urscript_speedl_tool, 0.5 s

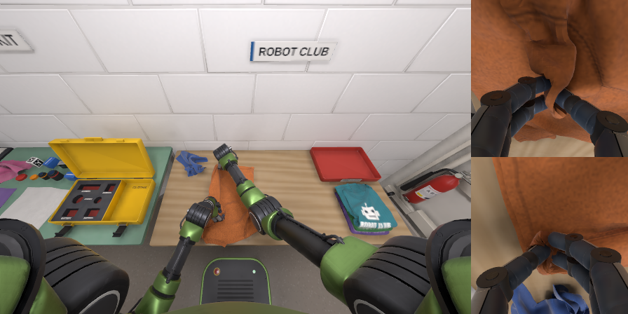R -84 803 553, -14 99 3, -11 1 -99, 0, tips 0 -7 147, 12 7 148, -12 8 148. L -74 804 256, 31 95 0, -13 4 99, 0, tips 0 10 146, 12 -5 148, -12 -5 147. Base. Head 0 52. Camera 856, 0 79 61, 100 0 0

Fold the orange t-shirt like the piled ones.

speedl(in_tool([0.006, -0.005, 0.001, 0.01, -0.02, 0.00]), a=5) # right
rq_move(255) # right
set_thumb([0.000, 0.000, 0.000]) # right
set_index([0.000, 0.000, 0.000]) # right
set_middle([0.000, 0.000, 0.000]) # right
speedl(in_tool([0.001, -0.002, -0.001, 0.00, 0.00, 0.00]), a=5) # left
rq_move(255) # left
set_thumb([0.000, 0.000, 0.000]) # left
set_index([0.000, 0.000, 0.000]) # left
set_middle([0.000, 0.000, 0.000]) # left
set_base([0.000, 0.000, 0.000])
set_head([0.00, 0.00])
